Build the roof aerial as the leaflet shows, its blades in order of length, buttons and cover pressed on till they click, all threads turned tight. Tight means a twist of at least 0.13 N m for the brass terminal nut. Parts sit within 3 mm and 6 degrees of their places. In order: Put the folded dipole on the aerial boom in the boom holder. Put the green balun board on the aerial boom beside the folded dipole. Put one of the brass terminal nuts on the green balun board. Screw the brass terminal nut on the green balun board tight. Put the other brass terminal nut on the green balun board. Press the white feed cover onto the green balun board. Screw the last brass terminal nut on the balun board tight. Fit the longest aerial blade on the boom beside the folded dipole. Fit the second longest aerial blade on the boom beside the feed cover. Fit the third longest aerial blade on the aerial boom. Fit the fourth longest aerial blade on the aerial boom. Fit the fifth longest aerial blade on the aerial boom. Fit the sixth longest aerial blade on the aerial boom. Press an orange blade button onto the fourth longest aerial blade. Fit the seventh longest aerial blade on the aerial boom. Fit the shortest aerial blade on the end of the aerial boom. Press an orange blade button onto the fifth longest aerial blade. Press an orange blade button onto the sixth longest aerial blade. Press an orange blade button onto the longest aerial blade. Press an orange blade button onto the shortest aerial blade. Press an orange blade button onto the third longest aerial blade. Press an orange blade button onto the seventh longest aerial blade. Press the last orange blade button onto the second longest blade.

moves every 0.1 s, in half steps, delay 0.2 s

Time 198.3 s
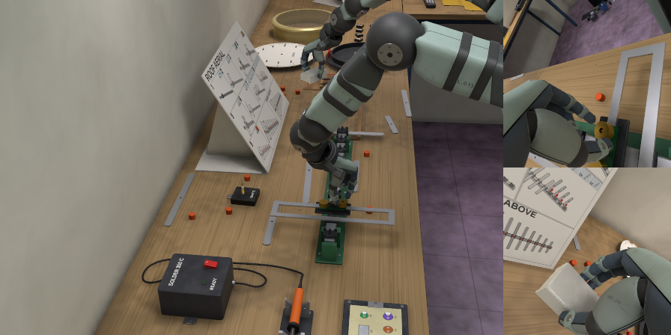C531 R537683684500600500434500575033t513516605i520561605m505561605r491536547e601593631 L537692534497600498424496435013t513478604i513442606m506463559r491466554e552591490

Lm500500502
hold
hold
L503500499500458500500t499499500i500504499
L501500498499414502500t499496500i500507499
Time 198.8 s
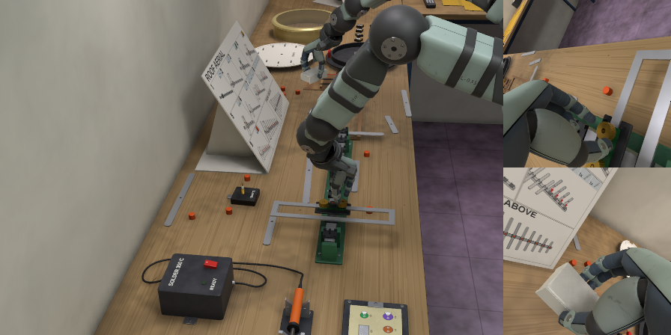C531 R537683684500600500434500575033t513516605i520561605m505561605r491536547e601593631 L537691534497600496438495422013t513478604i513442606m506463562r491466555e552588488

L500498494499398502500
L502496494502400501500t500496500e505478472
L501498498502398501500t500496500i500504500
L499500497500400500500t500496500
L499498497499402502500t500498500i500501500
